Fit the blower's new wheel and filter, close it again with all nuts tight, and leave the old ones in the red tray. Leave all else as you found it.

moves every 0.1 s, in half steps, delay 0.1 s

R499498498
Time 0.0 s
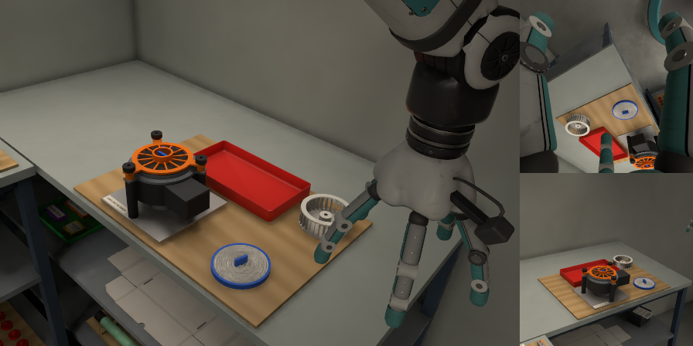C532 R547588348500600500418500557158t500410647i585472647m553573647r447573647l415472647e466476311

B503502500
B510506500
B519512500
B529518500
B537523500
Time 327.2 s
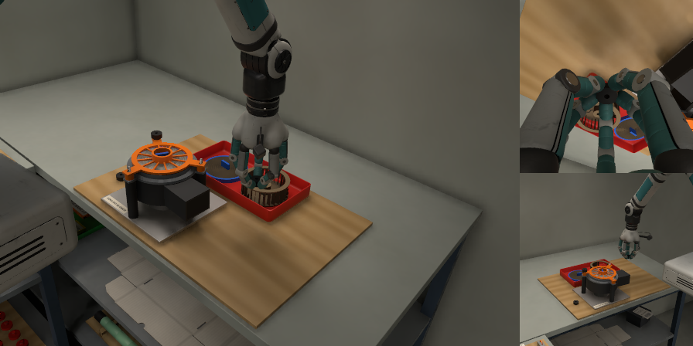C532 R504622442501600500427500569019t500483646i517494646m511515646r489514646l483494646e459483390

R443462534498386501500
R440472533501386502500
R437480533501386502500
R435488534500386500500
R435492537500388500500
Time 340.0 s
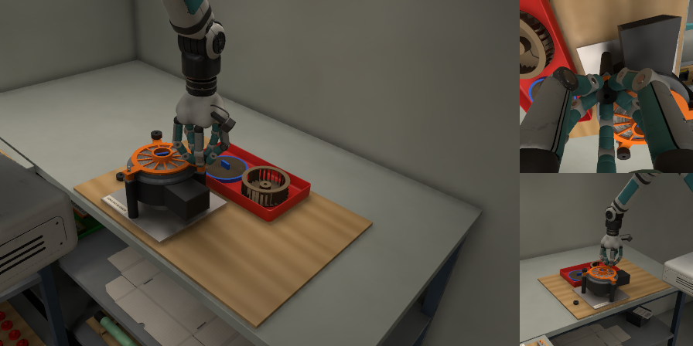C532 R477624458500600500412500547020t500481646i517494645m510514646r490514646l484494646e447484398

R500496497500606500500
R499496496500606500500
R499496496501606502500
R500496497501606502500
R500496497500606500500
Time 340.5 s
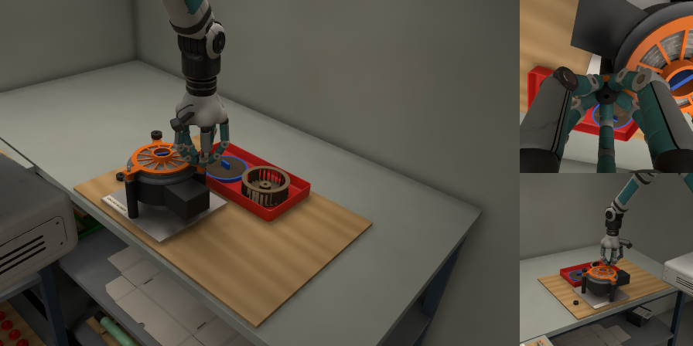C532 R477624458500600500492500600020t500481646i517494645m510514646r490514646l484494646e447484398

R500496497500608500500
R500496497500608500500
R500496497500606500500
R500496497500606500500m493489493r507487493
R500496497502606499500
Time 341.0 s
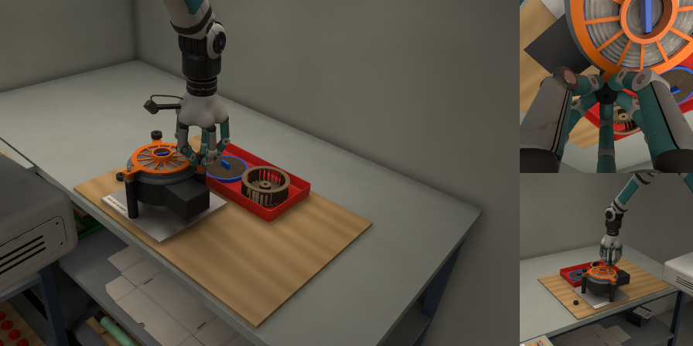C532 R477624458500600499573500569020t500481646i517494645m510514646r490514646l484494646e447484399

R499496498502606499500
R499498498500606500500
R500498497501608502500
R500496497503608500500
R500496497500606500500
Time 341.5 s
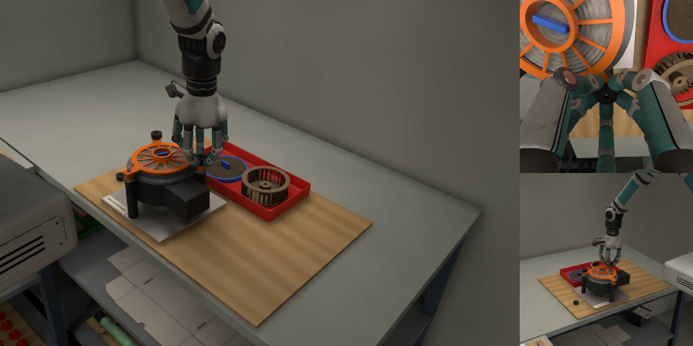C532 R477624458500600500597500476020t500481646i517494645m511514646r489514646l484494646e447484399

R500498497500606500500
R500498497500606500500i489505494r507486492
R500496497502606499500
R500498497502606499500
R500498497500608500500
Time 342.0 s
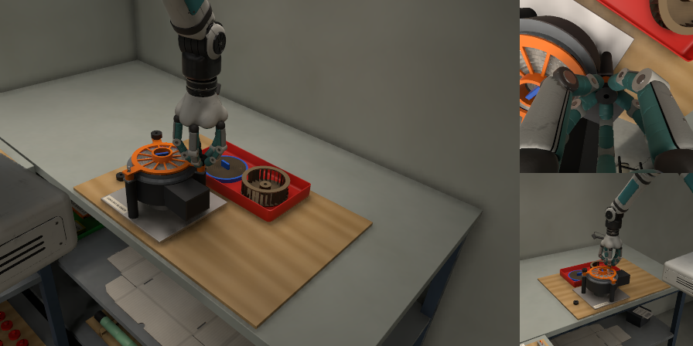C532 R476624458500600500524500403020t500481646i517494646m511514646r489514646l484494646e447484399

R500496497500584500500
R500498497500540500500
Rt500509496i491505495m494491494r505489493l511503494
Rt500507497i493504497m496493496r504490495l509502496
hold
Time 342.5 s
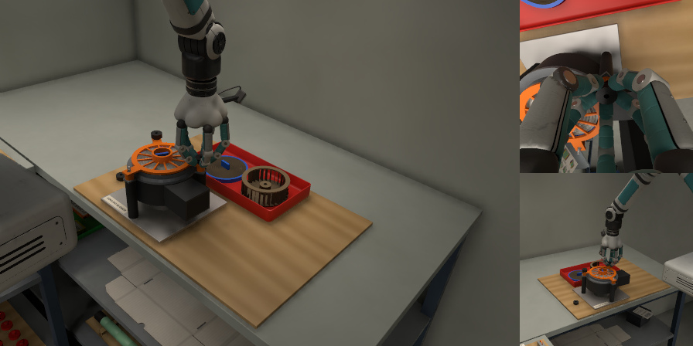C532 R476624458500600500476500403020t500481646i517494646m511514646r489514646l484494646e447484399

Rt500504498i496502498m498496498r502495497l504501498
Rt500500499i500500499m500499500r501500500l500501500
Rt500499500m500500499r500501500l499500500
R500498497i501500500m500500499
R500498497500476500500t500499500m500501500r499500500
R500498497500434500500i501500500m501501500r499501500l499500500
R500498497500406500500t500496500i503499500m503503500r498503500l496499500
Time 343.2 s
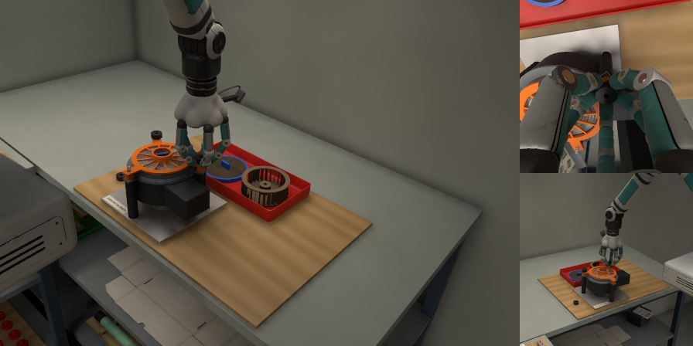C532 R476624458500600500483500401024t500479646i519494646m511516646r488516647l482493647e447484399

R500498497500396500500t500497500l496499499
R500498497500396500500
R500498497501396502500r499502500l497500500
R500498497501396502500i501499500m501501500
R502498496500396500500t500499500i502500500
